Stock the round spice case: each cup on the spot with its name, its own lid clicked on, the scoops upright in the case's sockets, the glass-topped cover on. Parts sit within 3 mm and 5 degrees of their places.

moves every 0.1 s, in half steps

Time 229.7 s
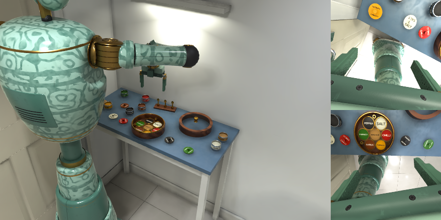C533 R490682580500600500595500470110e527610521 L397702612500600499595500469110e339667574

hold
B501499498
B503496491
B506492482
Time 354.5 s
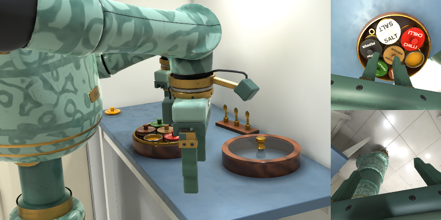C517 R508584437500600500484500401110e456511392 L501612614500600500441500420029e432574608

L444496590500464500500e452486514
L444496590500464500500e455486513
L443498592502464501500e460484513
L444500590502466501500e466486510
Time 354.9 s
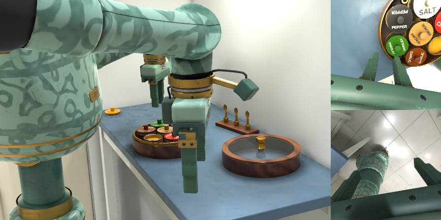C517 R508584437500600500484500401110e456511392 L489611634500600500464500407029e423571611

L443500592500464500500e471486510
L441502591500464500500e475488511
L441502591502464501500e481488512
L444504590502464501500e487490513
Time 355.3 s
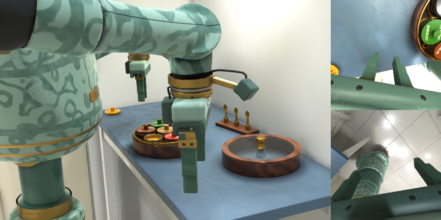C517 R508584437500600500484500401110e456511392 L478612651500600499487499401029e417568614

L444506590502464501500e492488516
L444508590502466501500e498488520
L443508592502464501500e503488523
L444512590500464500500e508488526
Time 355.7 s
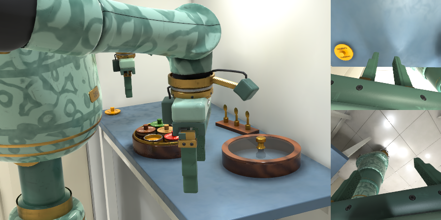C517 R508584437500600500484500401110e456511392 L464614673500600499517499402029e417566618

L444514590501464498500
L447518589503466499500
L446522587502466501500
L448528583502468501500
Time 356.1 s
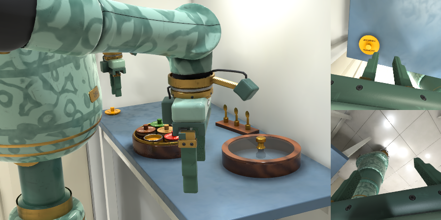C517 R508584437500600500484500401110e456511392 L452618691501600499542498409029e420561626

L462532564502476501500
L475534541503484502500
L488522521503492502500
hold
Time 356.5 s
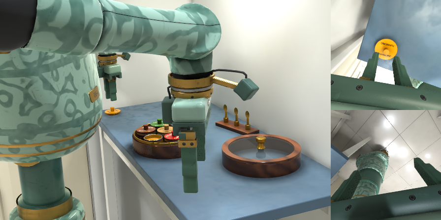C517 R508584437500600500484500401110e456511392 L447624699500600499551499414029e423558632

L500500500
hold
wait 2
L503500499
hold
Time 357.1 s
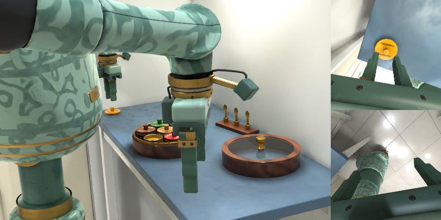C517 R508584437500600500484500401110e456511392 L447624699500600500551500414029e423558632

hold
hold
L500520500
L500540500
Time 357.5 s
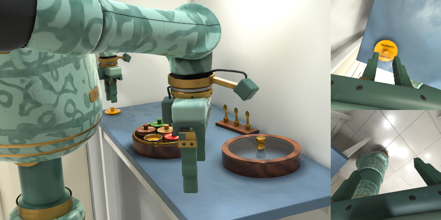C517 R508584437500600500484500401110e456511392 L447627699500600500551500414029e424558632

L498544499
L498536499
L500526500
L500516500
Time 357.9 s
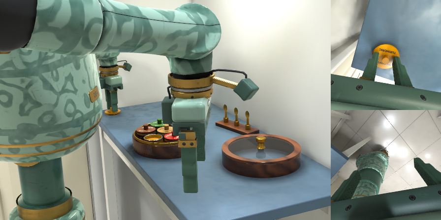C517 R508584437500600500484500401110e456511392 L447634699500600500551500414029e427558633

hold
hold
L500500500
hold
L500500500500500500471
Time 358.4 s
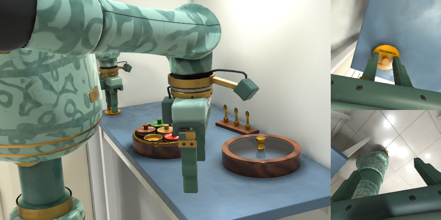C517 R508584437500600500484500401110e456511392 L447635699500600500551500414029e427558633

hold
hold
hold
L500496500
L503478495
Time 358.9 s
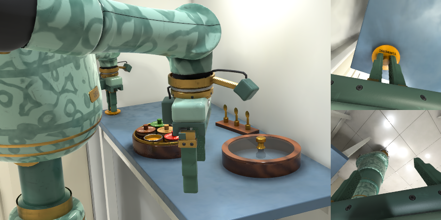C517 R508584437500600500484500401110e456511392 L447635699500600500551500414013e427558633

L506458485500504500500
L516448461500512500500
L528446437500518500500
L537452422497524501500e474528450
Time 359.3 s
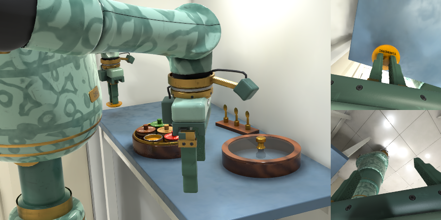C517 R508584437500600500484500401110e456511392 L451624691500600501545501410013e420562626

L543460412497526501500
L547468409497526501500
L545474408497528501500
L546480407496528500500
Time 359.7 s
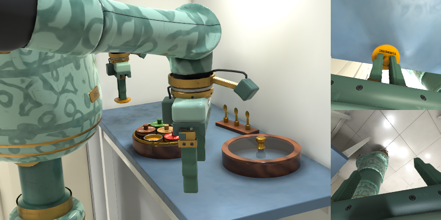C517 R508584437500600500484500401110e456511392 L461617672499600501526501403013e416567616

L546484407497528498500
L547486405498528499500e497514466
L547488405497528501500e502514469
L549492406497528501500e506512474
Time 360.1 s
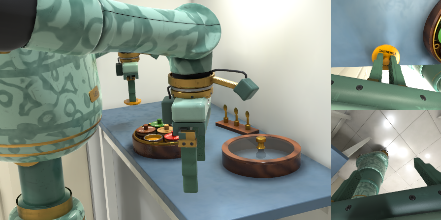C517 R508584437500600500484500401110e456511392 L471613653500600501506501400013e415569609

L547496405498530499500e507512476
L547498405498530499500e512514477
L548498403497528501500e518514478
L548498403499528502500e522514478
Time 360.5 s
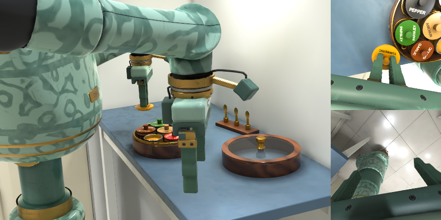C517 R508583437500600500484500401110e456511392 L481612632500600500484500401013e417572603

L547500405500528500500e525514478
L548502408498528499500e528516477
L546504411498528499500e532516477
L536508428498522499500
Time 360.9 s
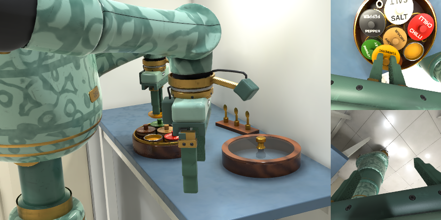C517 R508584437500600500484500401110e456511392 L492613613500600501464501407013e423576598

L525510447498516499500
L512508472
hold
L500500500
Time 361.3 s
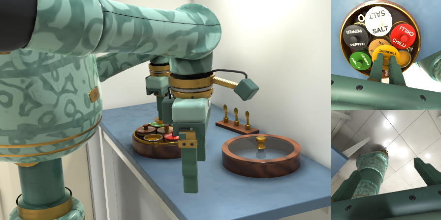C517 R508584437500600500484500401110e456511392 L495614606500600500458500409013e425577597

hold
L497500498
L483510485
L467518469
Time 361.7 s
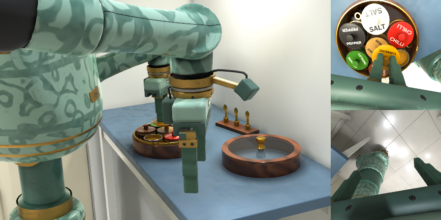C517 R508584437500600500484500401110e456511392 L493616603500600500458500409013e424576596

L461522463
L464522467500502500500
L476522478
L489518491499500502500
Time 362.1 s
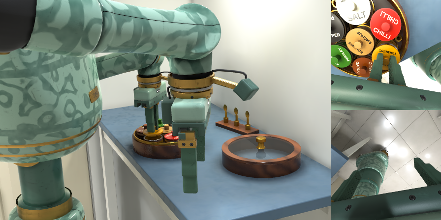C517 R508584437500600500484500401110e456511392 L486621597500600500457500410013e415574594

L497518498
L500518500
L500522500
L500526500
